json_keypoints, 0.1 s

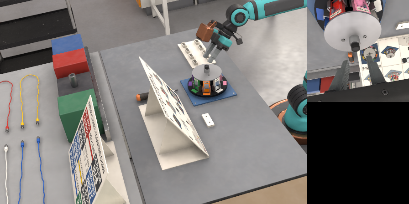R 554 121 1031, 60 26 -76, -39 92 0, 36. Camera 632 1678 2041, 10 -78 -62, -99 -3 -12
{"arm": {"points": [481.8, 90.1, 1121.3, 564.9, 95.0, 1030.5, 543.2, 146.4, 1030.6]}}

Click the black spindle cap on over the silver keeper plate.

{"arm": {"points": [462.3, 81.3, 1155.0, 544.5, 86.0, 1063.4, 522.9, 137.4, 1063.6]}}
